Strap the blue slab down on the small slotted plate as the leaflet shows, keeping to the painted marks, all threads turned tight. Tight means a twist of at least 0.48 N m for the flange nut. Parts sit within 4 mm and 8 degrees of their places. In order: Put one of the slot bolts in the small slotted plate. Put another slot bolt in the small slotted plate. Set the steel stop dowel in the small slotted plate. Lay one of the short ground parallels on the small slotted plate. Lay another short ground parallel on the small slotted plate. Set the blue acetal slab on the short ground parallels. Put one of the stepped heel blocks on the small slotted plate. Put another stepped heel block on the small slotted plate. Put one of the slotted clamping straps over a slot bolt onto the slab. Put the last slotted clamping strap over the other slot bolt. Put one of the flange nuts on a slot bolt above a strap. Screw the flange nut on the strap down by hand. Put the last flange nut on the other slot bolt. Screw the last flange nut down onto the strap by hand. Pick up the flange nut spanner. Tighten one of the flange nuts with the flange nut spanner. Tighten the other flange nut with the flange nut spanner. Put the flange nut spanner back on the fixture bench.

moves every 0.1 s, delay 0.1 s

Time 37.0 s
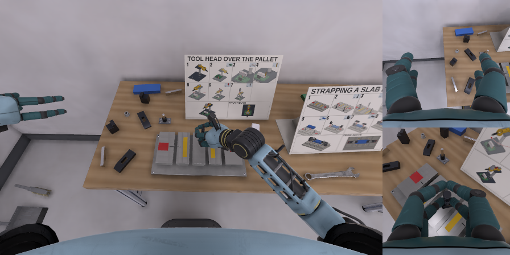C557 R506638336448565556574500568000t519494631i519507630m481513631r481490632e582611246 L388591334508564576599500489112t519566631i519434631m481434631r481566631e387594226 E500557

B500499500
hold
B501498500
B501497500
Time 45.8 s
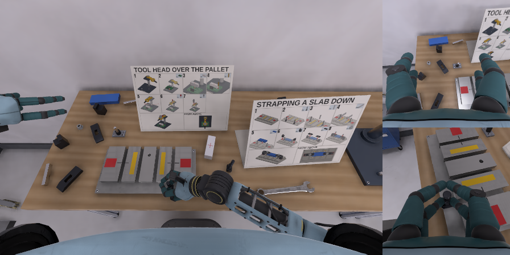C557 R475654292427565520526500597000t519494631i519507630m481513631r481490632e580613241 L388592334508564576599500489112t519566631i519434631m481434631r481566631e387594226 E500557

R503504500
R504508501499501501500
R504510503
R503509504
R502505505
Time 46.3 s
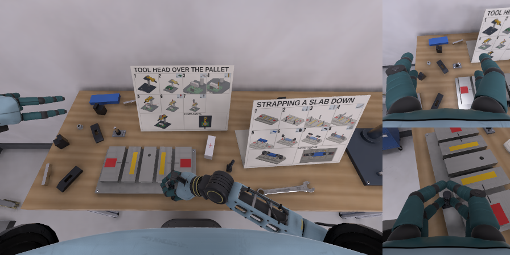C557 R475657293427565520527501596000t519494631i519507630m481513631r481490632e580613241 L388591334508564576599500489112t519566631i519434631m481434631r481566631e387594226 E500557

R501503506
R501501507
R501500508
R501500508
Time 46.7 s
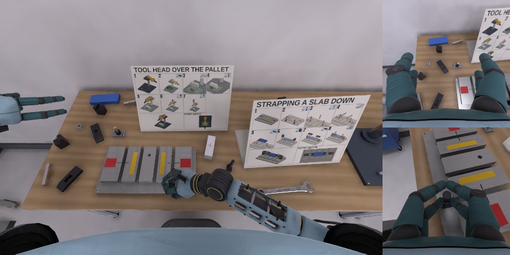C557 R475657295427565520527501596000t519494631i519507630m481513631r481490632e580613243 L388591334508564576599500489112t519566631i519434631m481434631r481566631e387594226 E500557

R501500508
hold
hold
hold
